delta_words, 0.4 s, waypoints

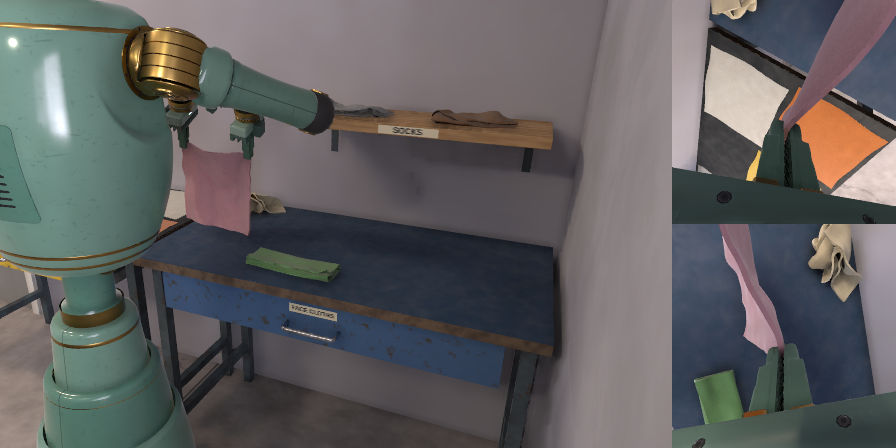R -240 340 1403, -8 91 40, 35 -35 87, 3. L -440 330 1480, -12 92 37, -21 34 -92, 3. Base. Camera 1390, 1 36 93, 100 -2 0

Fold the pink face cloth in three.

R right 4 up 4 away 1 cw 1 tipright 3 open 1 L down 5 away 4 tipaway 2 cw 8 tipleft 2 open 1 B500500500
